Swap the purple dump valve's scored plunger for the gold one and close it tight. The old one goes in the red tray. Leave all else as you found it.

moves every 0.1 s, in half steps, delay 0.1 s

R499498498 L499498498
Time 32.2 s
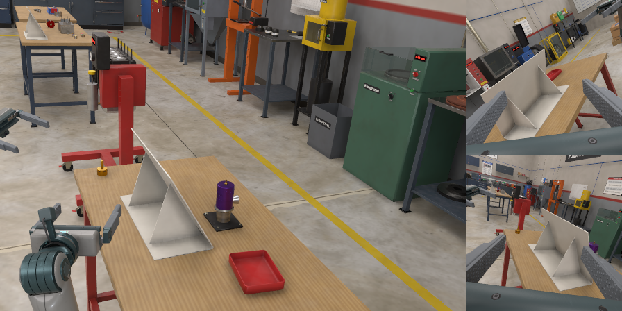C522 R428640496501507600600493499128e438719425 L351646615591507458459534416128e268722654

R499496498 L499494498
R499486498e500490500 L499486498e500488500
R497474497e500476500 L497472497e500476500
R497458497e500462500 L497458497e500460500
R497444497e502448501 L497444497e499446502
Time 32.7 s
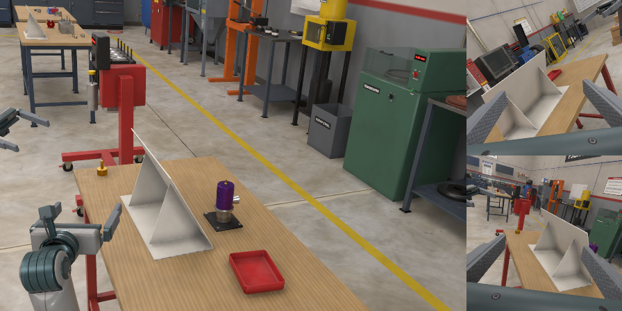C522 R429637496501507600600493499128e438715425 L351644615591507458459534416128e268719654

R499434498e504438501 L499434498e497434505
R499434498e502438501 L499436498e499436502
R499436498e500438500 L499436498e499438502
R497440497e500442500 L497438497e500442500
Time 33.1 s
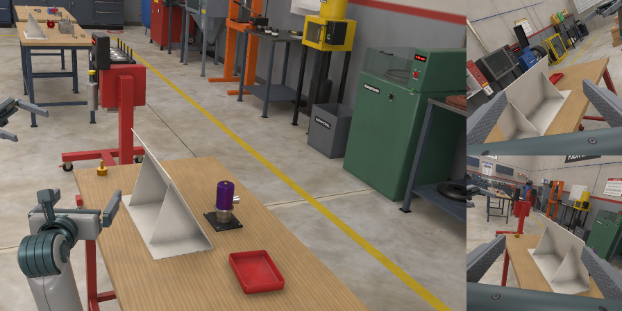C522 R429628496501507600600493499128e438705425 L351634615591507458459534416128e268709654

R497440497e500444500 L497438497e500442500
R497440497e501444502 L497440497e500442500
R499442498e499446502 L499442498e500444500
R499442498e499446502 L499444498e500444500
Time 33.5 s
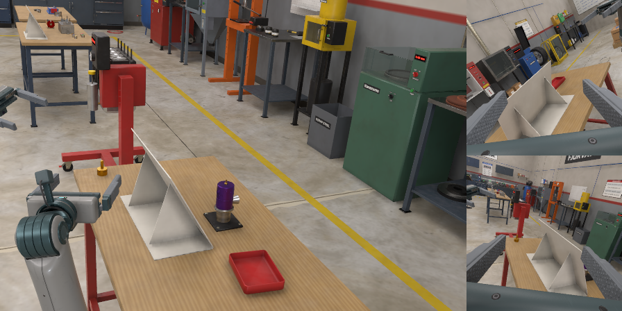C522 R428618496501507600600493499128e438696425 L351625615591507458459534416128e268700654

R499444498e499446502 L499442498e500444500
R498442499e498446501 L498442499e500444500
R497442497e500444500 L497440497e500442500
R497444497e498446501 L497442497e500446500
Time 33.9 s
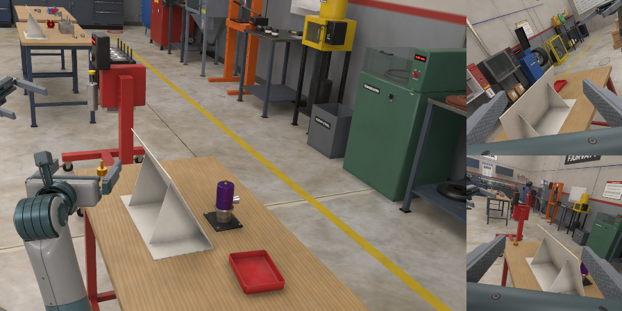C522 R429609496501507600600493499128e438687425 L351616615591507458459534416128e268691654

R499442496e499446502 L499442496e500444500
R499442498e499446502 L499442498e500444500
R499442498e499446502 L499444498e500446500
R498450499e496454501 L498450499e501454498
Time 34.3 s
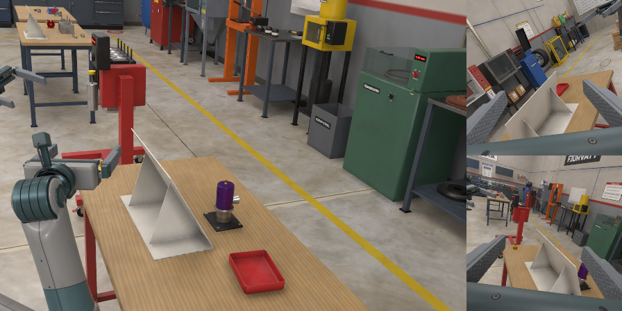C522 R429600496501507600600493499128e438678425 L351607615591507458459534416128e268682654

R497462497e494466502 L498462499e503466495
L497476497
hold
R499496498
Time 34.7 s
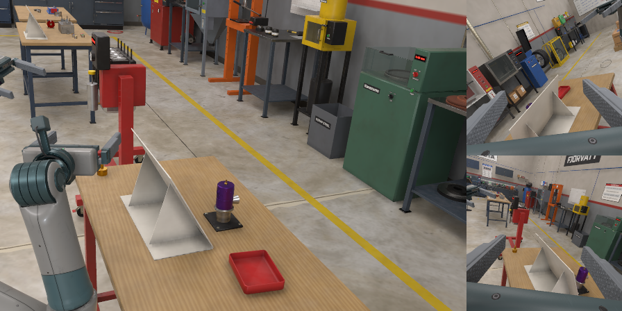C522 R428595496501507600600493499128e437674425 L351602615591507458459534416128e268678654

L499496498
hold
hold
hold
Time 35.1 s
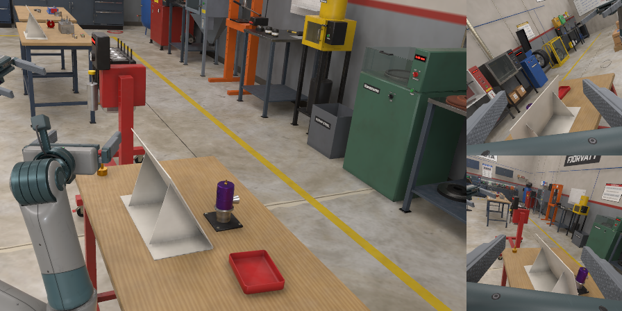C522 R429595496501507600600493499128e438674425 L351601615591507458459534416128e268678654

B500501500
B500505499
B500510497
B499516496
B499522495
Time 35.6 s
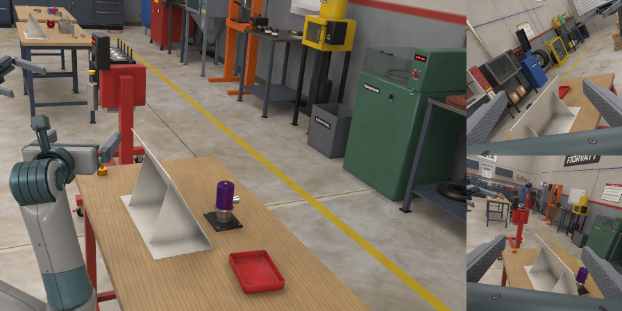C522 R428595497502507600600493499128e436674428 L351601616590507458458534416128e268677657

B499529493
B499534491
B499540490
B499545490
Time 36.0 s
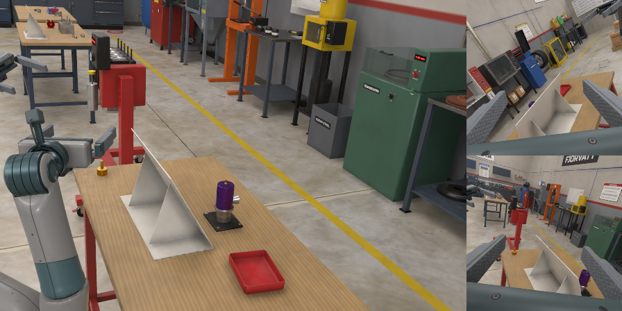C522 R423595506504507600600493497128e429674437 L349601627590507456456534417128e266677670

B499550488
B499553487
B499558486
B499562485
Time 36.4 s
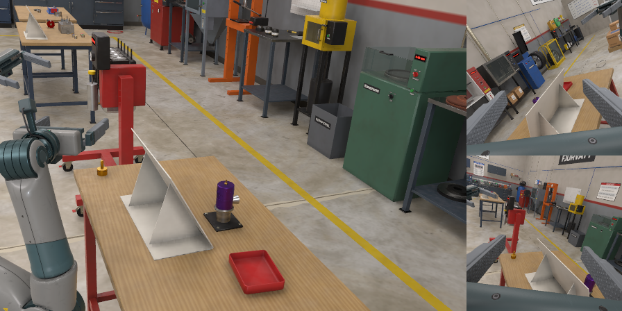C522 R415595521507507599600493493128e418674453 L345601644588507453454534418128e264677692

B499566484
B498569483
B498572483
B499574482
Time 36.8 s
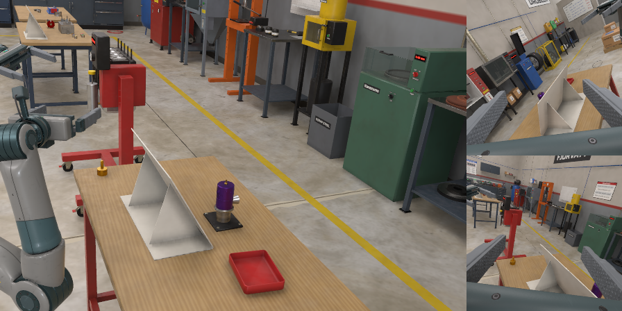C522 R406595541512507599599493489128e405674473 L342601668586507449450534421128e263677719

B499575482
B499577481
B498578481
B498579481
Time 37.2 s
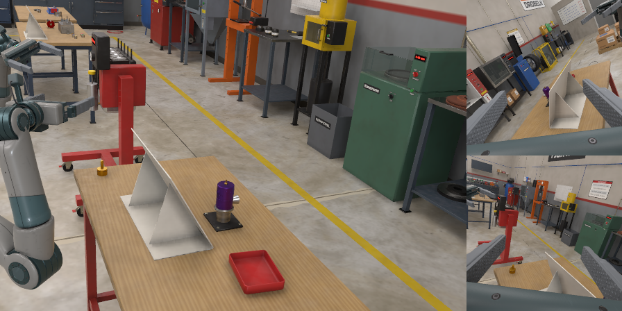C522 R396595565517507598598493483128e392674497 L339601694583507444446534423128e264677750

B498578481
B499578481
B499577481
B499575481
